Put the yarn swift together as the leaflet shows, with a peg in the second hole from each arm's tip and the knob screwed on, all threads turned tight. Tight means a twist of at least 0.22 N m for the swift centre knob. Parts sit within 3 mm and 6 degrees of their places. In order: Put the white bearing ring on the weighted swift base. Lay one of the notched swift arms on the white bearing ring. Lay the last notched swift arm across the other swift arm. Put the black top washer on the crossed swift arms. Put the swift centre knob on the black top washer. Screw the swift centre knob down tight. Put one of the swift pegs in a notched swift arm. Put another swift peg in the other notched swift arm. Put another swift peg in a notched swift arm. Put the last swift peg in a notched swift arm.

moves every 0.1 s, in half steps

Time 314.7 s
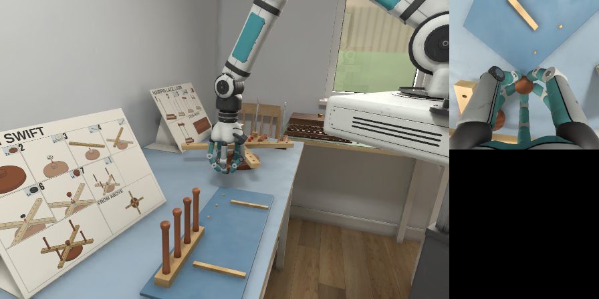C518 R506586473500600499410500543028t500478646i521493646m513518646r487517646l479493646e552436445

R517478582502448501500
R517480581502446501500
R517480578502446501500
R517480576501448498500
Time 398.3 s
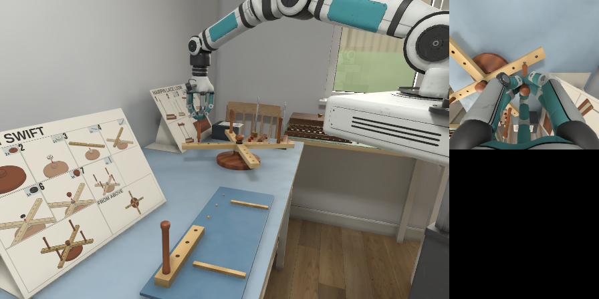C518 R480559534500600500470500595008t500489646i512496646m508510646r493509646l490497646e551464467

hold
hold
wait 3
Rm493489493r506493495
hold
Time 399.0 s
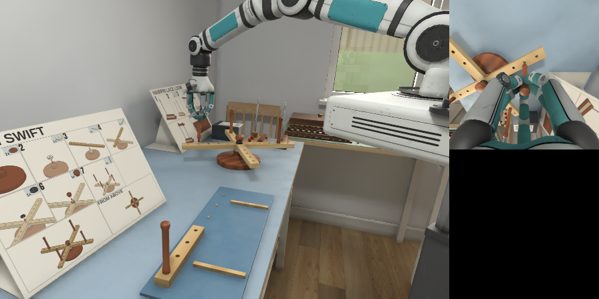C518 R480559534500600500470500595008t500489646i512496646m508510646r493510646l490497646e551463467

hold
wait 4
R502498496
R501498494497500501500
R501500494
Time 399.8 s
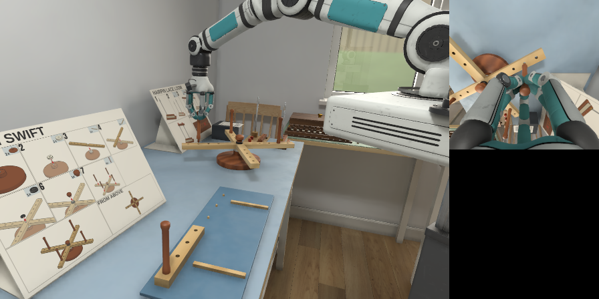C518 R480559533500600499470501595008t500489646i512496646m508510646r493510646l490497646e551463467

hold
R503502499
R503502499
R503504499
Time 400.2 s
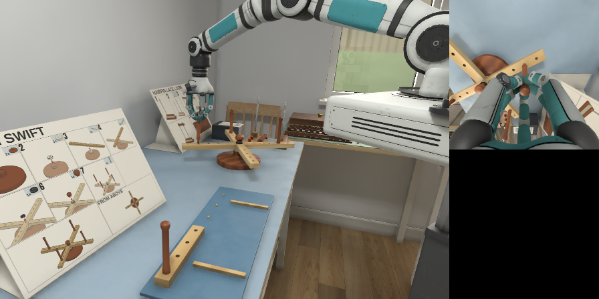C518 R479560533500600499470501595008t500489646i512496646m508510646r493510646l490497646e551464467

R503506499
R503510499
R503510499
R503508499
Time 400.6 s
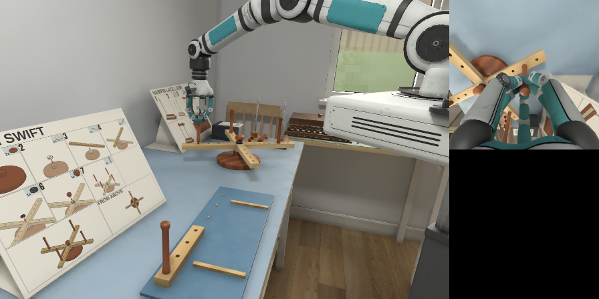C518 R479562533500600499470501595008t500489646i512496646m508510646r493510646l490497646e550465468

R503506499
R503506499
R503506499
Rm493490493r505493495
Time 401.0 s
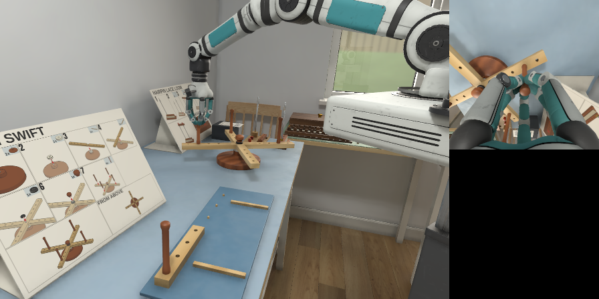C518 R479564533500600499470501595008t500489646i512496646m508510646r493510646l490497646e550466468

R504500500
hold
hold
hold
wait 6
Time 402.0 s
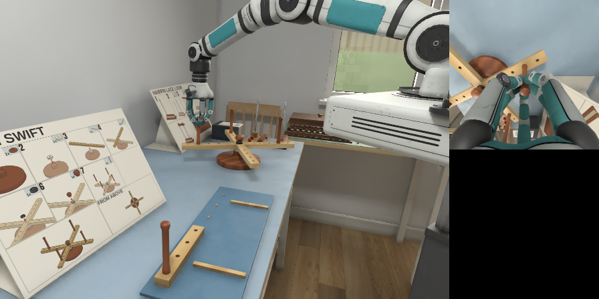C518 R479564533500600499470501595008t500489646i512496646m508511646r493510646l490497646e550466468

hold
R503496499t500508495i492503495m494491494r504494496l511501494
Rt500504498i497501498m497496498r502497499l505500498
R503494499t500499500i500499500m501500500r500501500l499500500
hold
R503494499t500499500i501500500m500501500r500501500
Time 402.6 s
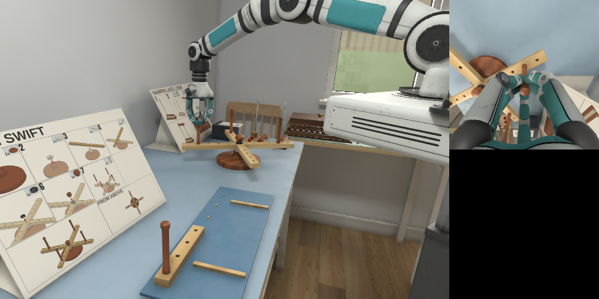C518 R479563533500600499470501595012t500487647i514495646m509512647r492511646l488496647e550466468

Rm500501499r499500499l499500499
R503494499t500498499i502500499m501502499r498502499l498499499
R503492499t500493500i505498500m504505500r496505500l493497500
R503490499t500490500i509497500m505508500r494508501l490496500
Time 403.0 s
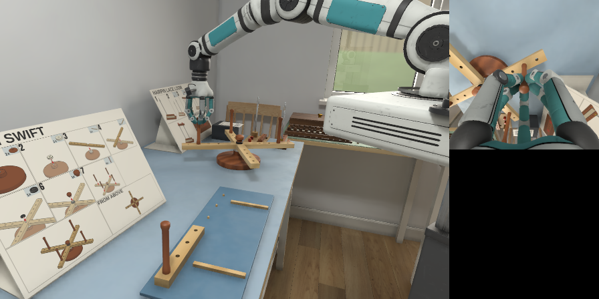C518 R479563533500600499470501595016t500484646i516495646m510514646r491513645l486496646e550466468

R504484500t500489501i512496501m507509501r493509501l488496501
R504466500t500492500
R505450494t500495500i505499500m503504500r497504500
R505446469i501500500l497499500
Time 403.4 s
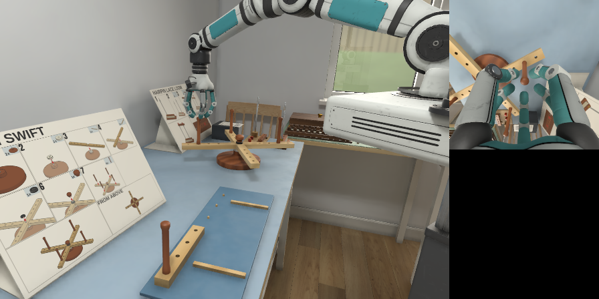C518 R480555532500600499470501595039t500473647i527491646m516522646r484522646l475492647e551462467

R503452441r499501500
R502468407
R502484382
R502494373
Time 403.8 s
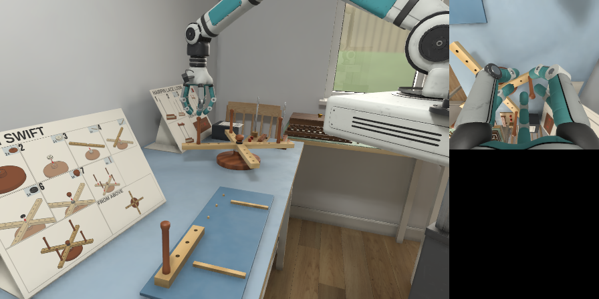C518 R479550511500600499470501595040t500472647i526491646m517523646r484522646l473491647e553445457

R502496373
R503498374
R504498372
R502498371500500500500
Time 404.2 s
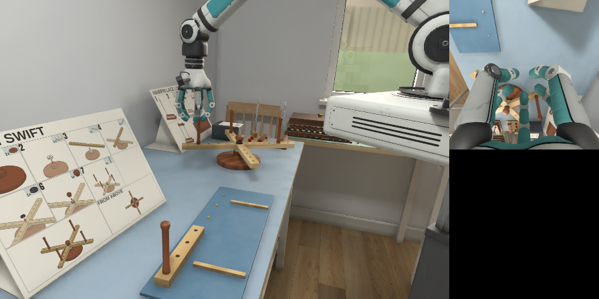C518 R479550483500600499470500595040t500472647i526491646m517523646r484522646l473491647e554433443

R502496373
R503498374
R503498374
R502500373
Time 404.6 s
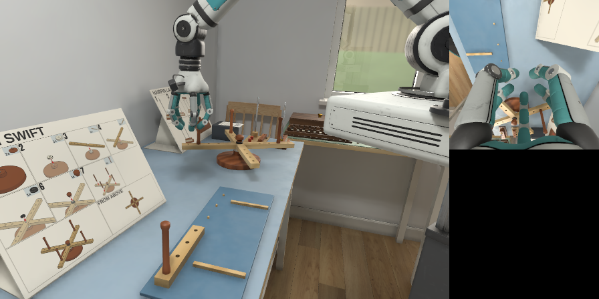C518 R478550456500600500470500595040t500472647i526491646m517523646r484522646l473491647e556427431

R502504371
R502508371
R503510374
R502512376
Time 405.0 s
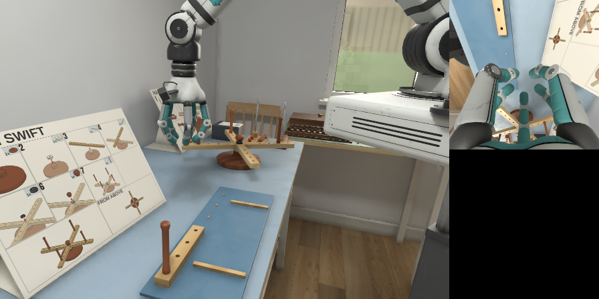C518 R478552429500600500470500595040t500472647i526491646m517523646r484522646l473491647e556424419

R502516376
R502518376
R503522374
R502524376500500500500
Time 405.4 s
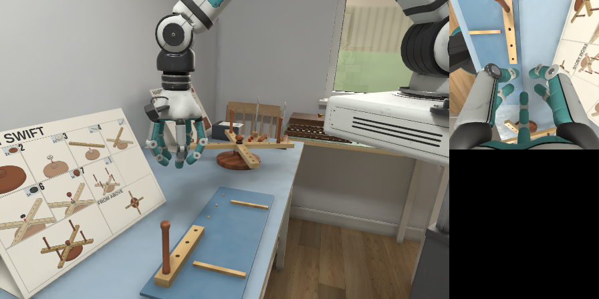C518 R477556405500600500470500595040t500472647i526491646m517523646r484522646l473491647e554425408

R503524378
R503524387
R501522400
R500520415
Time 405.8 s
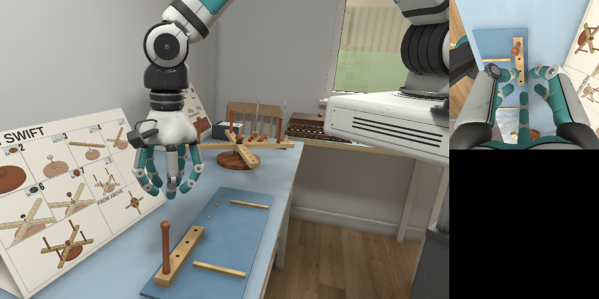C518 R477562378500600501470499595040t500472647i526491646m517523646r484522646l473491647e550429396

R502520429
R503518450
R504518466
R502510483
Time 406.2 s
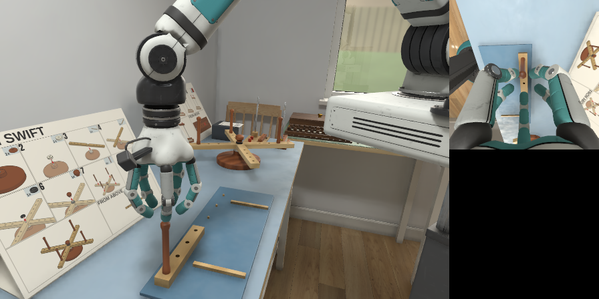C518 R477566369500600500470500595040t500472647i526491646m517523646r484522646l473491647e548433390

hold
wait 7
R502498501
hold
hold
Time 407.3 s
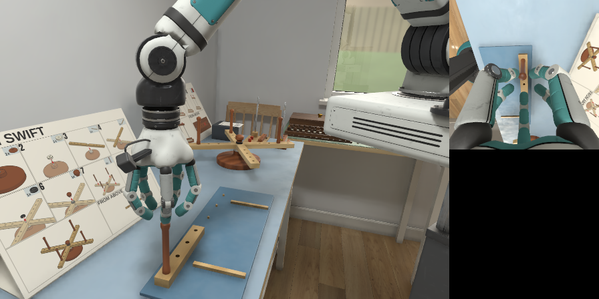C518 R477567368500600500470500595040t500472647i526491646m517523646r484522646l473491647e548434390

R504512500t500504500i497501500m498498500r502498500l503501500
R507526499t500505500i496501500m498497500r503496500l505502500
R504534500t500505500i496501500m498497500
R502536501t500505500i496501500m498497500r503496500l505502500
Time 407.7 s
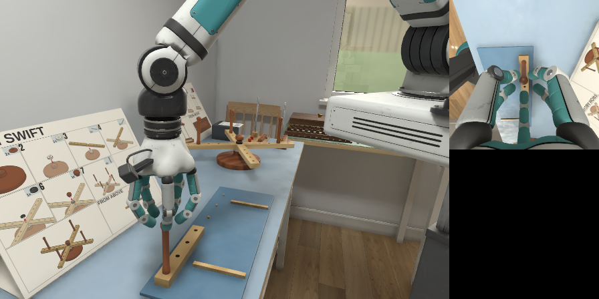C518 R477571368500600500470500595033t500477647i523492646m515521646r486519647l477493647e546436389

R502532501t500505500i496501500m497497500r503496500l505502500
R502524501t500505500i496502500m497497500r503496500l505502500
R502514501t500505500i495502500m497496500r503496500l505502500
R502506501t500505500i495502500m498496500r503496500l505502500
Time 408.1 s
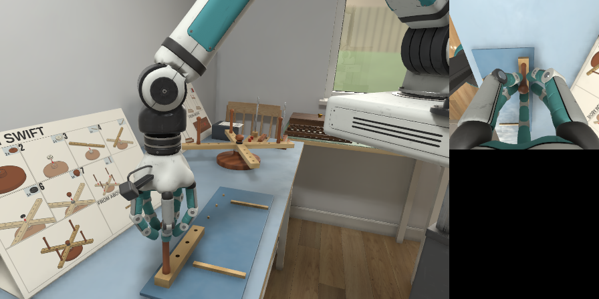C518 R477577368500600500470500595022t500483647i519494647m512517646r489515647l482495647e544439389

Rt500505500i495501500m498496500r503496500l506501500
Rt500505500i495501500m497496500r503496500l506501500
Rt500504500i495502500m497496500r503496500l505501500
Ri495502500m497496500r503496500
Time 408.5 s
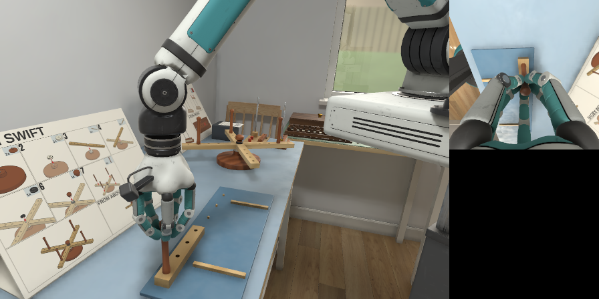C518 R477578368500600500470500595012t500488647i513496647m509513647r492511647l488496648e543440388

Rt500501499m497496500r500499499
Rt500504498i495501497m498497498r503495497l506502497
Rt500508496i491503494m495493495r506492494l510504494
R503494499t500508496i490503494m495493494r508491494l511504493
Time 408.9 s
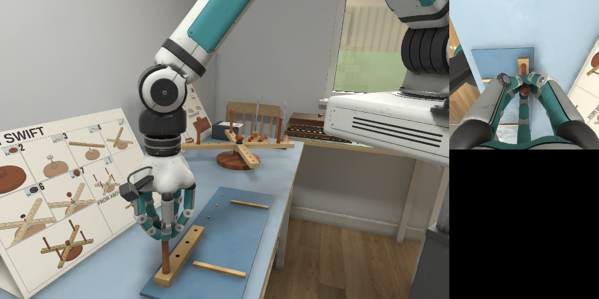C518 R477578368500600500470500595010t500489647i512496647m508511647r492511647l489496647e543440388

R503486499t500508496i490503494m494492494r507490493l511504493
R504476502i489503494r507490493
R504470504t500508495i489504493m493491494r508489493l511504493
R506464514i488504493l512504493
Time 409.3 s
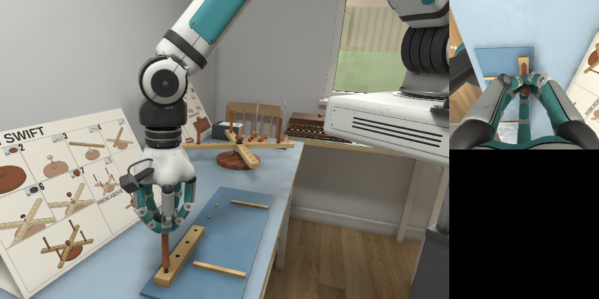C518 R477574368500600500470500595009t500490647i512496647m508511646r493510647l490497647e545437389

R513462531m493491493
R524470564m493490493r508489492
R535482594
R543486614
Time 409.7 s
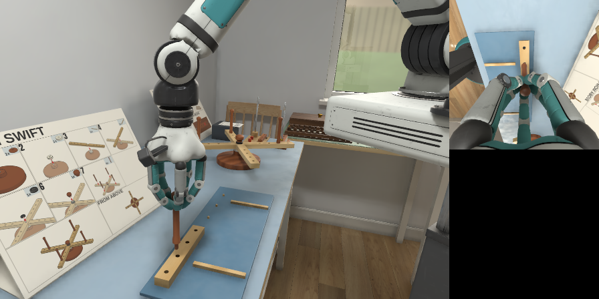C518 R481568378500600500470500595008t500489646i511496647m508511646r493510647l490497647e550430396

R546486622
R547484625
R546484626
R548484627
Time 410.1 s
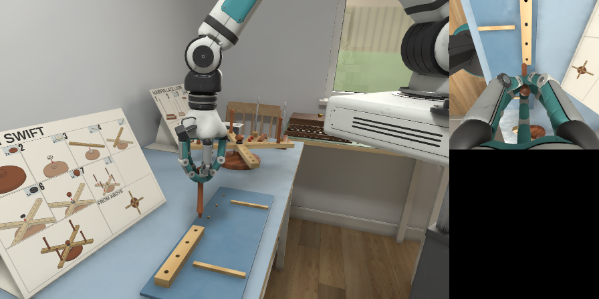C518 R492565407500600499470501595008t500489646i511496647m508511646r493510647l490497647e557423409

R549486625
R549486625
R549486625
R549484625
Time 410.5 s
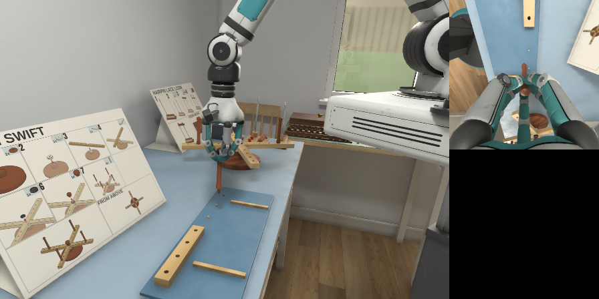C518 R502562434500600499470501595008t500489646i511496647m508511646r493510647l490497647e564418421

R549484625
R548484627
R546486626
R547486625
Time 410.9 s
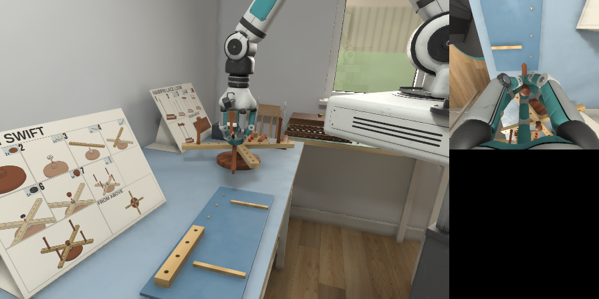C518 R511559458499600499470501595008t500489646i511496647m508511646r493510647l490497647e570417432

R547486625
R545486619
R541490608
R534494591
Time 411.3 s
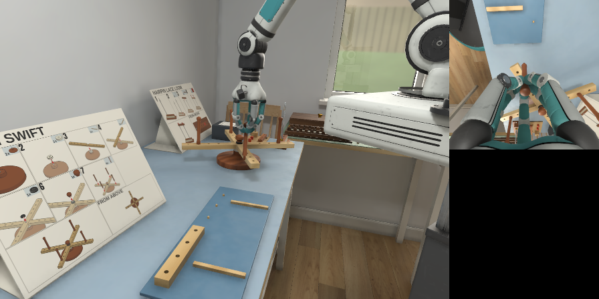C518 R522557486500600499470501595008t500489646i511496647m508511646r493510647l490497647e575418442

R529498575
R521506556
R515512537
R509510518
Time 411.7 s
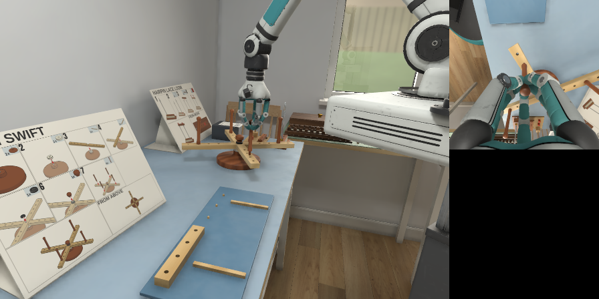C518 R527558499500600499470500595008t500489646i511496647m508511646r493510647l490497647e575421448

hold
hold
Ri488504492
hold
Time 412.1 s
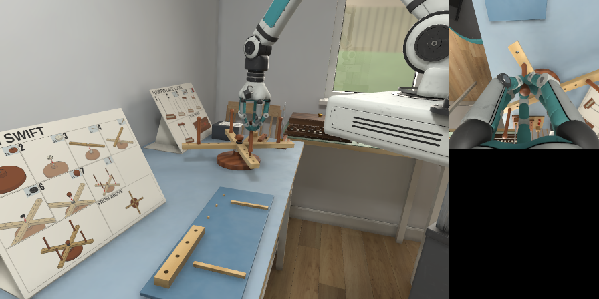C518 R527559499500600500470500595008t500489646i511496647m508511646r493510647l490497647e575421449

hold
hold
hold
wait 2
R504498500502500501500
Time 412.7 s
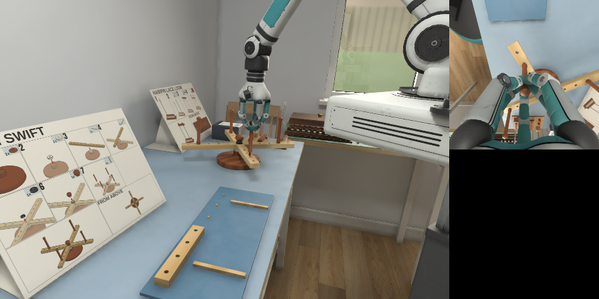C518 R527559499500600500470500595008t500489646i511496646m508511646r493510647l490497647e575421449

R505500498504500500500
R504502497
R503506499
R502508501
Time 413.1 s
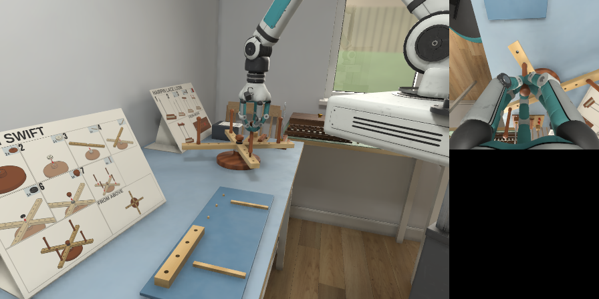C518 R528560499500600502470498595008t500489646i511496646m508511646r493510647l490497647e575421448

R502510501
R503510499
R503510499
R503508499
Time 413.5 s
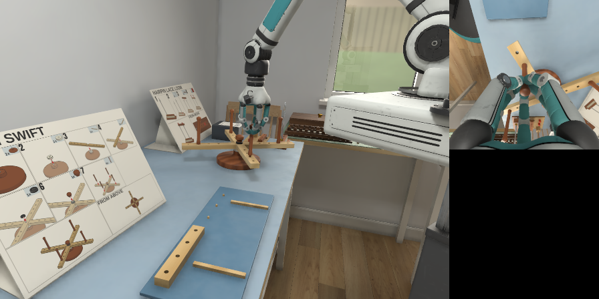C518 R528562499500600502470498595008t500489646i511496646m508511646r493510647l490497647e574422450

R503506499
R503506499
R503504499
hold
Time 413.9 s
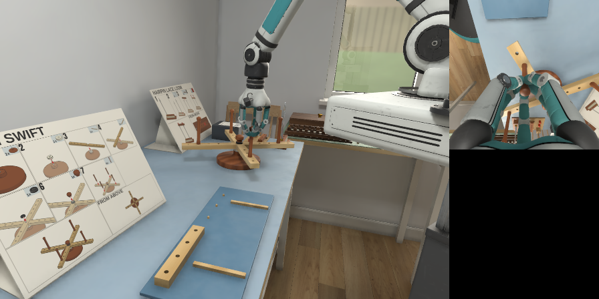C518 R528564499500600502470498595008t500489646i511496646m508511646r493510647l490497647e573423450

hold
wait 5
Rt500506497i491503495m494493495r507491494l508503495
R504496497t500502499i497501498m498497498r502497498l503501498
Rt500499500i501500500m500501500r500501500l499500500
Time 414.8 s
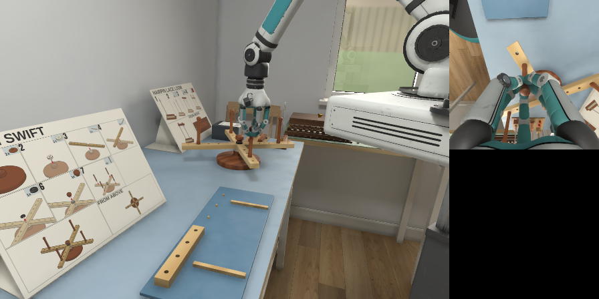C518 R528564499500600502470498595009t500489647i512496646m508511646r492510647l489496647e573423450

R503494499
Rt500499500m500501500r500501500
Ri501500500m501501500r499500500l499500500
R504496500t500497499i503499499m502502499r498502499l497499499
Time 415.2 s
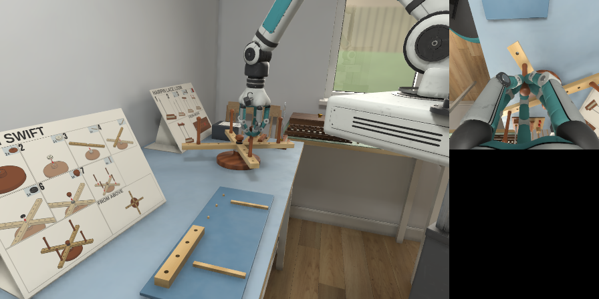C518 R528563499500600502470498595013t500487647i513496647m509513647r491512647l488496647e573423450

R503492499t500493499i506498499m504505499r496505499l493497499
R503490499t500490500i509497500m506508500r495507500l490497500
R502484501t500489501i511497501m507509501r494509501l489496501
R504468500t500489500i512496501m507510501r494509500l489496500
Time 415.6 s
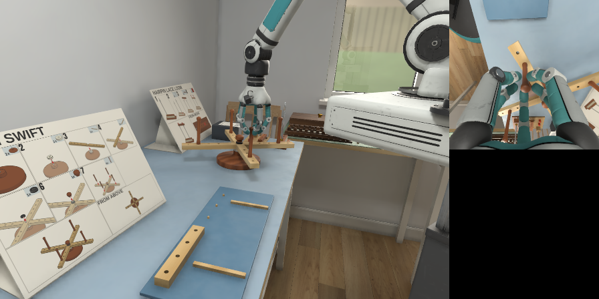C518 R528561499500600502470498595030t500477647i522493646m515520646r487518647l479493647e574422449

R506450496t500490500i510497501m506509501r494509500l490497500
R521432481t500493500i506498500m504505500
R535424466i503499500m501502500
R552424450m500499500l498499500
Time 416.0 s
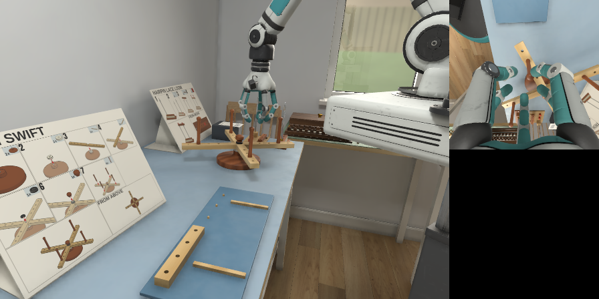C518 R531548495500600502470498595050t500467647i531490647m520527647r481526647l470490647e582414441

R562432440
R558442442
R550450449
R540460460
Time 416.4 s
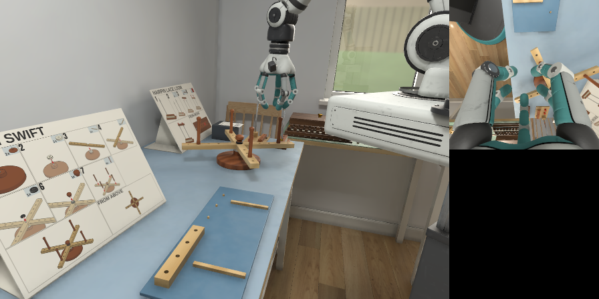C518 R543535483500600502470498595050t500467647i531490647m520526647r481527647l469490647e596406426

R533470470
R520482483
hold
hold
